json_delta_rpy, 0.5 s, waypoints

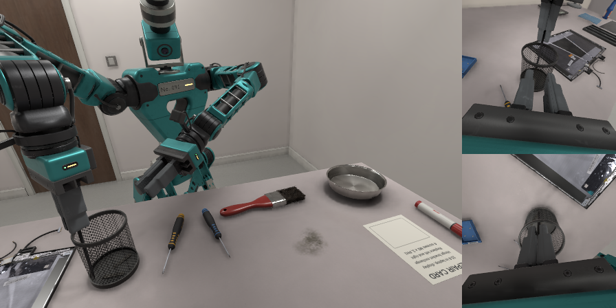R 450 -467 136, 1 -6 -100, -99 -14 0, 5. L 433 -334 125, 12 -93 -34, -99 -13 0, 20. Camera 846 -504 369, -64 65 -41, 73 68 -7

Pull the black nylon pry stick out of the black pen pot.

{"right": {"position": {"x": -1.1, "y": 9.9, "z": -4.0}, "rotation": {"roll": 8.2, "pitch": 1.2, "yaw": 0.1}, "grip": 0.00}, "left": {"position": {"x": 0.3, "y": -0.4, "z": -0.1}, "rotation": {"roll": 0.1, "pitch": 0.0, "yaw": 0.5}}}
